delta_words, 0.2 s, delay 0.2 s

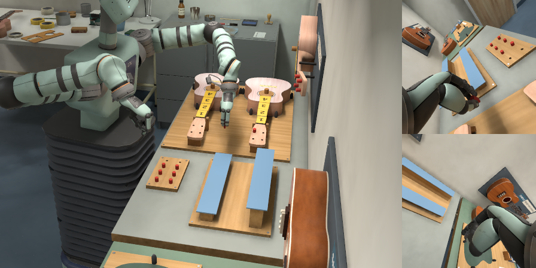R -154 647 1158, 0 100 0, 84 0 -54, 0, tips 17 37 67, 15 39 104, 5 37 62. L 102 806 1530, 1 100 7, 2 -7 100, 5, tips 12 -28 104, 21 -46 105, 6 -46 105. Base. Camera 934, 1 49 87, 100 -2 0

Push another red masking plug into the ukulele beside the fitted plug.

R right 0t500500500i500502501m500500500 L right 98 down 1 away 26 tipaway 2 tipright 1 close 5t501488496i498506498m499506497 B500500500
